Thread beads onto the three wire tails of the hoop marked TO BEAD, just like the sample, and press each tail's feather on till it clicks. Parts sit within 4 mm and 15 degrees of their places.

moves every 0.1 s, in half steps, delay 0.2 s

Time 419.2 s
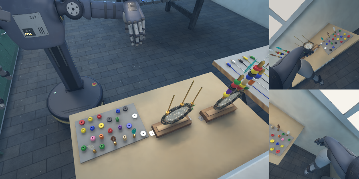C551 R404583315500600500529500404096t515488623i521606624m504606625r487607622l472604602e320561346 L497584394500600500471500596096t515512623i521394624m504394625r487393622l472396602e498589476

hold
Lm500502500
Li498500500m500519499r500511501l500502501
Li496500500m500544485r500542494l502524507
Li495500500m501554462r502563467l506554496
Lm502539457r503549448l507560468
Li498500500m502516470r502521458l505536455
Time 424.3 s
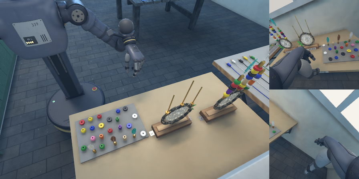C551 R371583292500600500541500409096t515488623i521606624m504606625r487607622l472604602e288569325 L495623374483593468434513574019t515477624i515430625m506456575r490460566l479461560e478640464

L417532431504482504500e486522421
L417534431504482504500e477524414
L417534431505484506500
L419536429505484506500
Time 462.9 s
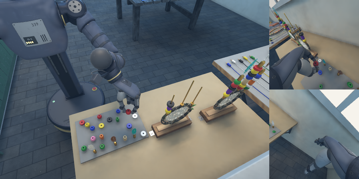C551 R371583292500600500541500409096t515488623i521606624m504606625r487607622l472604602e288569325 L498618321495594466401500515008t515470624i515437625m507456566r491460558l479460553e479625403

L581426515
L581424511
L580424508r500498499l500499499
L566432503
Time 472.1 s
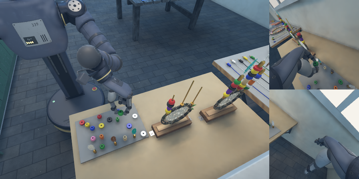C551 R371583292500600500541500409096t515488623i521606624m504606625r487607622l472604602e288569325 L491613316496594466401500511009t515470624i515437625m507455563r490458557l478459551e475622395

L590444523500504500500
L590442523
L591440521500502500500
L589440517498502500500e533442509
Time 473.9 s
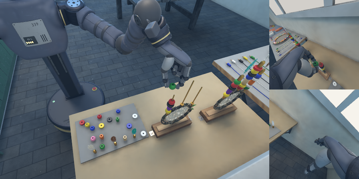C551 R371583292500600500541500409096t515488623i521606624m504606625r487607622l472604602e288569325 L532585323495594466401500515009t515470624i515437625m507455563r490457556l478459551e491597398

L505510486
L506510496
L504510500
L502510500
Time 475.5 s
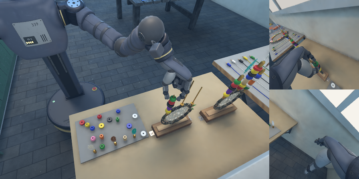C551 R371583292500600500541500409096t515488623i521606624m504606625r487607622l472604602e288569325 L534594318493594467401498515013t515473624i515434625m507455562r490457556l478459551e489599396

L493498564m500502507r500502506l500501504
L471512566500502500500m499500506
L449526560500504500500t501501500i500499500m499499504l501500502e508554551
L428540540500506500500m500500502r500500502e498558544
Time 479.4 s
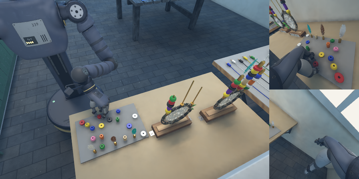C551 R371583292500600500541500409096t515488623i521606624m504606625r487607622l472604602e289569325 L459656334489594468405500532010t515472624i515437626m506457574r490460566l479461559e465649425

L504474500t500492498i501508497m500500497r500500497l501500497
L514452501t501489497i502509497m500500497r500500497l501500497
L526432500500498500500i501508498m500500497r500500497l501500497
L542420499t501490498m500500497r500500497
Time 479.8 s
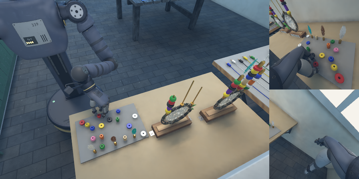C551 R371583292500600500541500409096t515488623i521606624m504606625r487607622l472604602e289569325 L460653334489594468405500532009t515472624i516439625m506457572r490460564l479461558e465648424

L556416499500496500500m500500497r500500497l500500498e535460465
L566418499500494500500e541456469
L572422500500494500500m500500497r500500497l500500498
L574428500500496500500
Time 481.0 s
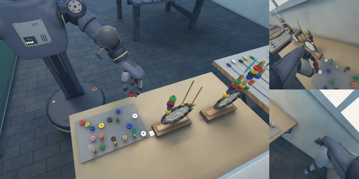C551 R371583292500600500541500409096t515488623i521606624m504606625r487607622l472604602e288569325 L502608334492594467403500523009t515471624i515439626m506456563r490459557l478459551e485623408

L584436499500494498500
L583436497498494500500
L583436495498494500500
L581436493500494498500
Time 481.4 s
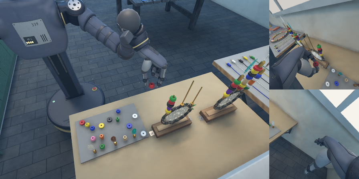C551 R371583292500600500541500409096t515488623i521606624m504606625r487607622l472604602e288569325 L520594333493594467402500520009t515471624i515439626m506455563r490457556l478458551e491610406

L577436490500494498500
L567442489
L553450486
L533466487
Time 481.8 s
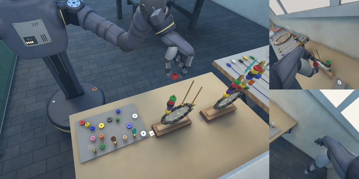C551 R371583292500600500541500409096t515488623i521606624m504606625r487607622l472604602e288569325 L537580332494594467401499516009t515471624i515439626m506455563r490457556l478458551e494594402

L515478489
L507490493
L502496496
L500500498
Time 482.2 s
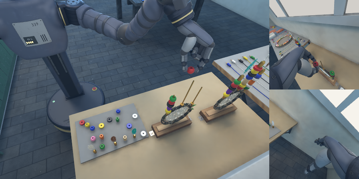C551 R371583292500600500541500409096t515488623i521606624m504606625r487607622l472604602e288569325 L545573330494594467401500516009t515471624i515439626m506455563r490457556l478458551e493584399

hold
hold
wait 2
L506506480500500506500
L511514465501500512500
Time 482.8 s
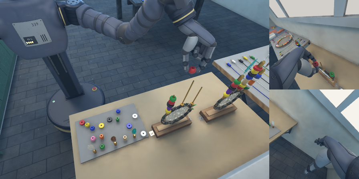C551 R371583292500600500541500409096t515488623i521606624m504606625r487607622l472604602e288569325 L546572329495594466401500516009t515471624i515439626m506455563r490457556l478458551e493583398

L511516469501500510500
L507512485
L504510498
L504510502
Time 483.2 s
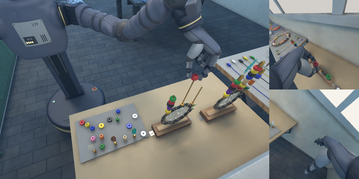C551 R371583292500600500541500409096t515488623i521606624m504606625r487607622l472604602e288569325 L547575323489594467401494516009t515471624i515439626m506455563r490457556l478458551e491578395

L502510500
L500508500
hold
hold
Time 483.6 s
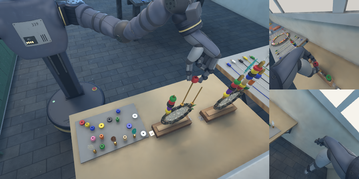C551 R371583292500600500541500409096t515488623i521606624m504606625r487607622l472604602e288569325 L548577323489594467401494516009t515471624i515439626m506455563r490457556l478458551e491579395

hold
hold
L500520500
L500542500
L500558500
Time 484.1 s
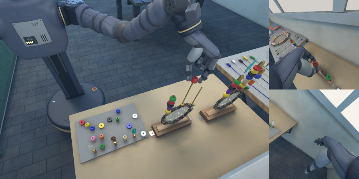C551 R371583292500600500541500409096t515488623i521606624m504606625r487607622l472604602e288569325 L548577323489594467401494515009t515471624i515439626m506455563r490457556l478458551e491580395

L500564500
L500572500t502490498
L500576500
L500580500
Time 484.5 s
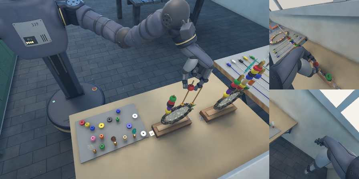C551 R371583292500600500541500409096t515488623i521606624m504606625r487607622l472604602e288569325 L548588323489594467401494515009t515471624i515439626m506455563r490457556l478458551e492589397

L500578500t501493498i501507498e502550524
L500554500t500498499i500502499
L500526500t500501500i500499500
Lt500502500i500498500
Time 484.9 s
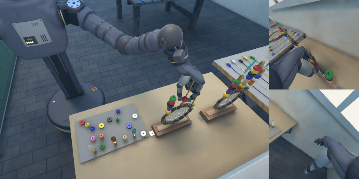C551 R371583292500600500541500409096t515488623i521606624m504606625r487607622l472604602e288569325 L548605323489594467401494515009t516471625i515439626m506455563r490457556l478458551e492601402

L498500502t500503500i500497500
L499494512t500504500i500496500
L498490528i500494500m500501505r500500503l501502502
L492486546t500501500m500501504r500501504l500501503
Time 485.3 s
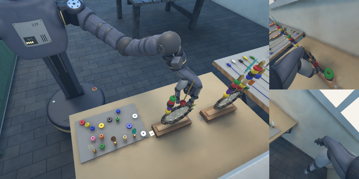C551 R371583292500600500541500409096t515488623i521606624m504606625r487607622l472604602e289569325 L548608323489594467401494516013t516474625i515436626m506455563r490457556l478458551e492603403

L483488559m500502507r500502507l500502506
L461500561500502500500m500500506r500501504
L437516553500506500500t500502500i500498500m500499506r500499503l500500502
L417530531500510500500m500500502r500500502l501500502
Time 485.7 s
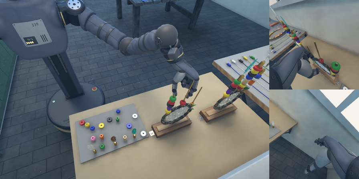C551 R371583292500600500541500409096t515488623i521606624m504606625r487607622l472604602e289569325 L546606332489594466401494515018t515476625i515430626m506457568r490459561l478460555e494607409

L407536507500512498500m500500502
L402540490500512498500l501501502
L401542484500514500500r500501501
L403542482502514500500r500501501l500500501
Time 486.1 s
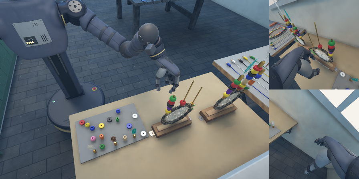C551 R371583293500600500541500409096t515488623i521606624m504606625r487607622l472604602e289569325 L530611339489594466402496521020t515478625i515429626m506457573r490459564l479461558e492619418

L405540478500512500500e474534500
L406540476500512498500r500500501
L404542476500512498500
L406542476500512500500
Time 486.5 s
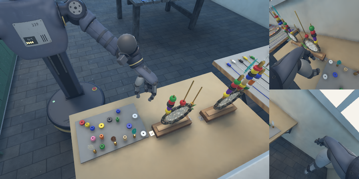C551 R371583292500600500541500409096t515488623i521606624m504606625r487607622l472604602e289569325 L510620335487594468405497530021t515478625i515428626m506457574r490460565l479461559e487628419

L408542476500512500500
L407544478500512498500
L407546478500512498500
L411550479500512500500
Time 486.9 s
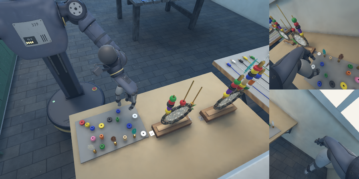C551 R371583292500600500541500409096t515488623i521606624m504606625r487607622l472604602e289569325 L489629330485594469407498538021t515478625i515428626m506457574r490460566l479461560e479635417

L417552479498512500500
L437548483498510500500e475520506
L459540489500506500500
L482524497
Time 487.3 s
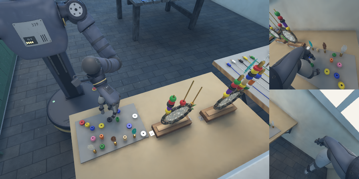C551 R371583292500600500541500409096t515488623i521606624m504606625r487607622l472604602e289569325 L470639326484594470411500546021t515478625i515428626m506457574r490460566l479461560e471642416

L494512500
hold
hold
hold
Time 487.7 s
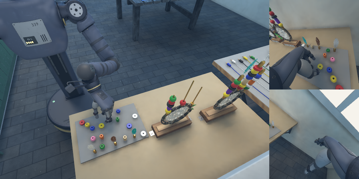C551 R371583292500600500541500409096t515488623i521606624m504606625r487607622l472604602e288569325 L465645324483594470412500548021t515478625i515428626m506457574r490460566l479461560e469644417

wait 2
L495516492
L491532483
L491542485
L496540494
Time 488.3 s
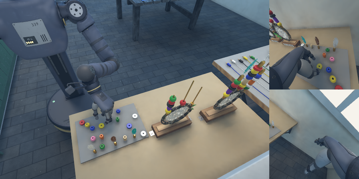C551 R371583292500600500541500409096t515488623i521606624m504606625r487607622l472604602e288569325 L464648323483594470412499548021t515478625i515428626m506457574r490460566l479461560e468644417

L498532500
L500520502t500495500i500505500
L502510500i500506500
L500506500t500495500i500506500
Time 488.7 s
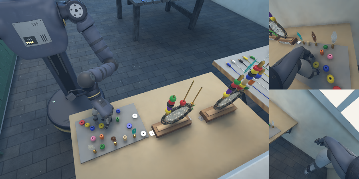C551 R371583292500600500541500409096t515488623i521606624m504606625r487607622l472604602e288569325 L463655322483594470412499548020t515478625i515428626m506457574r490460566l479461560e466646419

Lt500495500i500506500
Li500507500
Lt499494500i500507500
L500502502t500496499i501506498
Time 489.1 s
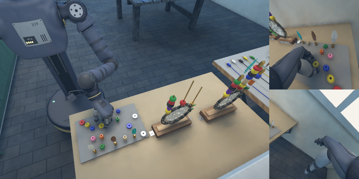C551 R371583293500600500541500409096t515488623i521606624m504606625r487607622l472604602e288569325 L463656322483594470412500548012t516473625i515434626m506457574r490460566l479461560e466646420

L502494504t500491497i501510496m500500498r500500497l500500498
L507480509t501491497i502510496m500500497l501500497
L519454514t501493498i501506498m500500497r500500497
L533436519500498498500t501495499i501504499m500500497r500500497l501500497e531478492
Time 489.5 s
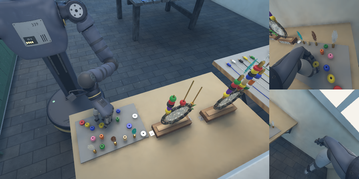C551 R371583292500600500541500409096t515488623i521606624m504606625r487607622l472604602e288569325 L464655322483594470412500548011t515473625i515437625m507457573r490460564l479461559e466646420

L549420520500494500500i500504499m500500497e537470487
L561414521500490500500r499499498l500499498e538464483
L571414518500490500500
L575416516500490500500
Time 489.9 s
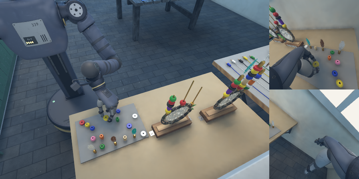C551 R371583292500600500541500409096t515488623i521606624m504606625r487607622l472604602e288569325 L472640326484594469411500545012t515473625i515436625m507457569r491460561l479461555e471642418

L579420512500488500500
L583424511500488500500
L583426511502488500500
L586426509500488498500
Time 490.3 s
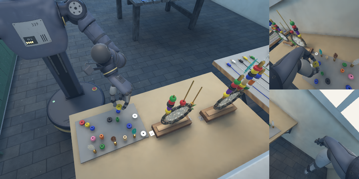C551 R371583292500600500541500409096t515488623i521606624m504606625r487607622l472604602e288569325 L486625329487594468408500539012t515473625i515436625m507457568r490459560l479460554e479634414

L588428507500488498500
L590430507500488500500
L588430505500490500500
L588428505500490500500
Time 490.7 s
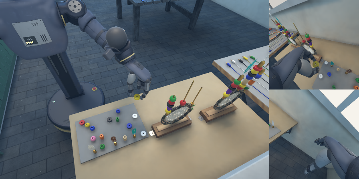C551 R371583292500600500541500409096t515488623i521606624m504606625r487607622l472604602e288569325 L507607331490594468405500530012t515473625i515436625m507457568r490459560l479460554e486623410

L586428503498488498500
L586428501498488498500
L586426499500488498500t501494499i501506499
L583426497500488500500t501493498m500499499r500499499
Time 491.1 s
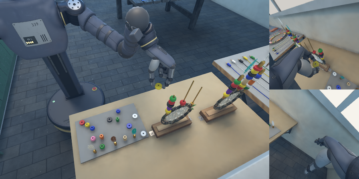C551 R371583292500600500541500409096t515488623i521606624m504606625r487607622l472604602e288569325 L526592332492594467403500522012t515473625i515436625m507457568r490459560l479460554e492609406

L569436494t501492498i501508498m500499498l500499499
L551448490500496498500t501491498i501509498m500499498r500499498l500499498
L531464488i501510497m500500497r500499498
L515478489m500500497r500499498l500500498
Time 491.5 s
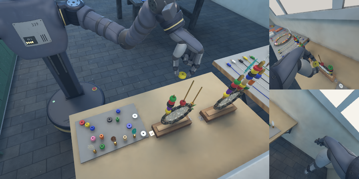C551 R371583292500600500541500409096t515488623i521606624m504606625r487607622l472604602e288569325 L542578331493594467401499516011t516472624i515436626m507456567r490458559l478459554e494592401

L507490493t500492498i501508498r500499498
L504496496t500495499i501504499m499500500r500500499
Lm500500502r500501501l501500501
Lm500500503r500501502l501501502
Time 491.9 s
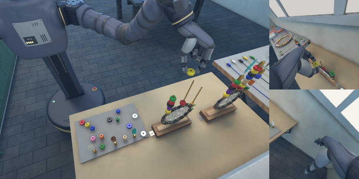C551 R371583292500600500541500409096t515488623i521606624m504606625r487607622l472604602e288569325 L546574329495594467401500515012t516473624i515436626m507455564r490457557l478459552e493584399

L498500498498500500500r500501503l501501502
hold
hold
Lm500501501l500500501
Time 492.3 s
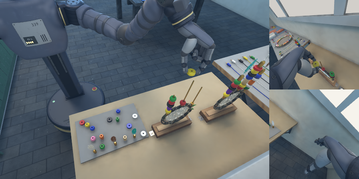C551 R371583292500600500541500409096t515488623i521606624m504606625r487607622l472604602e288569325 L546574329495594466401500515012t515473624i516436626m507456566r490459559l479460554e493584399

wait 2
L503500482
L509504467502500502500
L508506471
L505510484
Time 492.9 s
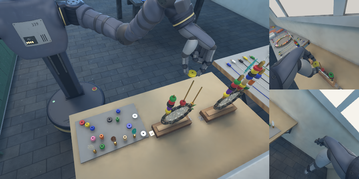C551 R371583293500600500541500409096t515488623i521606624m504606625r487607622l472604602e289569325 L546574326494594466401500516011t515473624i516436626m507457567r490459560l478460555e493584398

L504510496
L504512500
L502510502
L500506500
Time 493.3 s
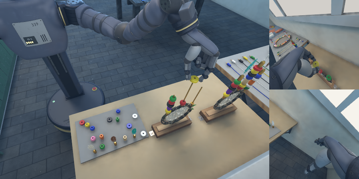C551 R371583292500600500541500409096t515488623i521606624m504606625r487607622l472604602e288569325 L547576323494594467401499516011t515473624i516436626m507457567r490459560l478460555e491581395

L500502500
hold
hold
hold
L500524500
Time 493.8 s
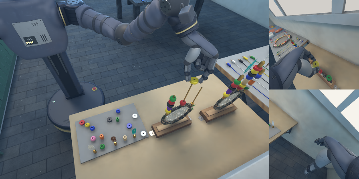C551 R371583292500600500541500409096t515488623i521606624m504606625r487607622l472604602e288569325 L548577323494594467401499515011t515473624i516436626m507457567r490459560l478460555e491582396

L500550500e507542517
L502572500e508554521
L502578500e504558520
L500584500e502560522
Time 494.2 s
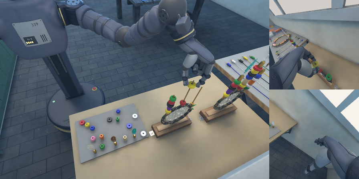C551 R371583292500600500541500409096t515488623i521606624m504606625r487607622l472604602e288569325 L548584323494594467401499515011t515473624i516436626m507457567r490459560l478460555e492587397

L498584500t501496499i500504499
L500560500t500499500i500501500
L500530502t500501500i500499500
L500508502t500502500i500498500
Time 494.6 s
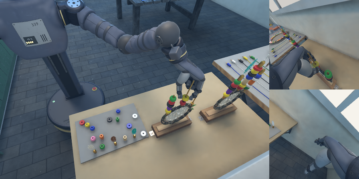C551 R371583292500600500541500409096t515488623i521606624m504606625r487607622l472604602e288569325 L548602323494594467401499515012t516473624i515436626m507457567r490459560l478460555e493599402

L500500502t500503500i500497500
L497488508t500504500i500496500
L495478516i500495500m500500502r500500502l500500502
L492472519m500501503r500500503l500500503
